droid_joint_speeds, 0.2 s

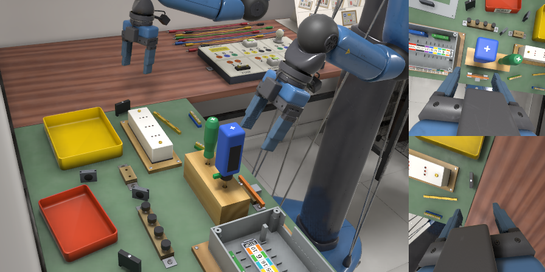R joints 4 11 95 7 -98 -41, 528 -223 131, 13 11 -99, 61 -79 0, 72. L joints 14 -21 137 3 -91 -6, 373 279 204, 42 6 -91, 13 -99 0, 74. Torso joints 788. Base. Camera 738 907 684, -30 -76 -57, -95 31 8

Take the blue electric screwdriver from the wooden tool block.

[0.00, 0.02, -0.03, 0.00, 0.01, 0.00, 0.23, -0.25, 0.01, -0.29, -0.13, 0.62, 0.25, 0.21, 0.000, 0.000, 0.000, 0.00]
